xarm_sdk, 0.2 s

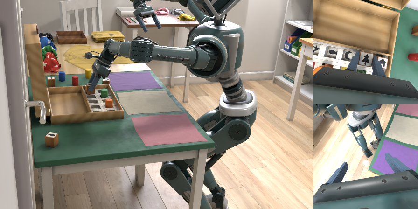R 389 -245 1009, -60 29 -74, 42 91 1, 110. L 552 258 830, 41 24 -88, 51 -86 0, 36. Base. Camera -80 1869 1525, 18 -90 -41, -97 -22 6
right.set_servo_cartesian([389.5, -244.8, 1009.1, 179.4, -41.9, 155.3])
right.set_gripper_position(850)
left.set_servo_cartesian([552.0, 258.2, 830.3, 179.9, -28.2, 30.4])
left.set_gripper_position(275)
base.move(0.0, 0.0, 0.0)

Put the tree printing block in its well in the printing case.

right.set_servo_cartesian([389.3, -245.1, 1009.1, 179.4, -41.9, 155.3])
left.set_servo_cartesian([551.9, 258.2, 821.3, 179.8, -28.3, 30.6])
left.set_gripper_position(253)
